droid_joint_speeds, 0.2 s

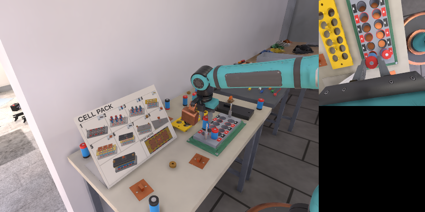R joints 10 -10 114 -12 76 -86, 527 -127 123, -4 -20 -98, -98 18 0, 31. Base. Camera 284 624 605, 50 -73 -46, -84 -54 -5

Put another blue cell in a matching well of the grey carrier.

[0.00, 0.02, 0.11, -0.01, -0.12, 0.02, 1.00, 0.000, 0.000, 0.00]
